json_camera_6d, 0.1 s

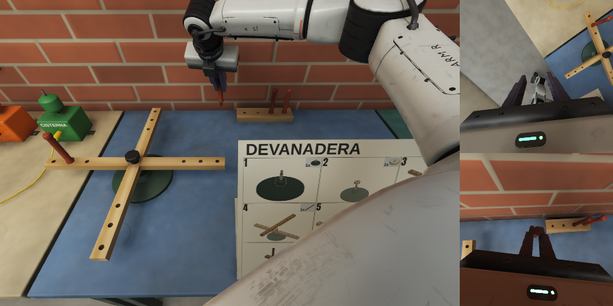R -30 -213 659, 10 21 97, 98 14 -13, 13. L -443 93 129, 0 67 75, 45 -67 60, 54. Base. Head -31 48. Camera 503, 0 -67 -74
{"right": {"position": [-0.030, -0.213, 0.659], "rotation": [0.162, -0.968, 0.194, 0.982, 0.138, -0.131], "gripper": 0.013}, "left": {"position": [-0.443, 0.093, 0.129], "rotation": [-0.893, -0.337, 0.299, 0.450, -0.666, 0.595], "gripper": 0.054}, "base": [0.000, 0.000, 0.000], "head": [-0.542, 0.839]}

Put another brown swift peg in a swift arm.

{"right": {"position": [-0.080, -0.207, 0.643], "rotation": [0.132, -0.971, 0.197, 0.988, 0.113, -0.108], "gripper": 0.000}, "left": {"position": [-0.443, 0.093, 0.129], "rotation": [-0.893, -0.336, 0.299, 0.450, -0.666, 0.595], "gripper": 0.054}, "base": [0.000, 0.000, 0.000], "head": [-0.541, 0.839]}
